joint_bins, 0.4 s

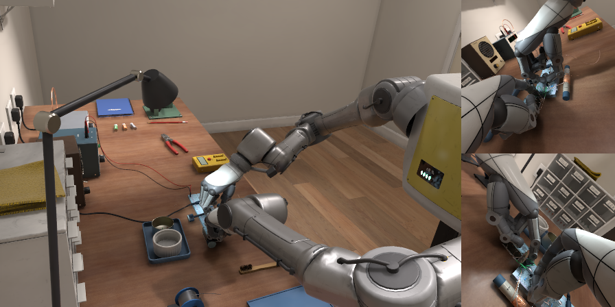R joints -3 58 -19 132 25 -57 34, 514 -354 20, 18 -1 -98, 95 26 18, 0, tips 18 43 123, 19 57 124, 7 48 74, -11 45 66. L joints 72 12 -79 77 -118 36 -152, 516 -260 3, -6 -20 -98, -51 85 -14, 0, tips 27 -85 102, 31 -121 130, 6 -43 69, -11 -40 63. Torso joints 630. Camera 831 473 652, -36 -82 -44, -93 37 7

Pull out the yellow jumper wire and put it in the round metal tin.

121 125 132 129 121 138 126 0 129 130 127 129 126 127 128 128 125 128 129 125 128 128 128 128 128 128 128 0 128 128 128 128 128 128 128 128 128 128 128 128 128
